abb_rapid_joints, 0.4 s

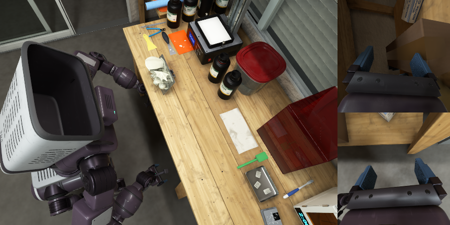R joints 15 36 -13 131 1 -58 31, 496 -248 529, 57 9 -81, 15 -99 -1, 94. L joints 48 59 -35 101 -66 -2 20, 691 207 538, 69 -64 -35, -26 24 -94, 90. Torso joints 19. Camera 415 -428 1898, 18 36 -91, 93 -36 5
T_ROB_R: MoveAbsJ [15.1,35.7,-12.6,131.4,1.1,-57.8,31.2], vmax, fine, tool0;
T_ROB_R: g_MoveTo 94.0;
T_ROB_L: MoveAbsJ [47.6,59.3,-35.2,101.2,-66.3,-1.6,20.2], vmax, fine, tool0;
T_ROB_L: g_MoveTo 90.4;
Set_torso [19.2];

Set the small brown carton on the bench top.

T_ROB_R: MoveAbsJ [15.3,35.8,-12.4,131.6,1.2,-58.1,31.2], vmax, fine, tool0;
T_ROB_L: MoveAbsJ [52.0,61.8,-44.3,102.5,-62.6,-11.4,19.9], vmax, fine, tool0;
T_ROB_L: g_MoveTo 94.0;
Set_torso [17.5];
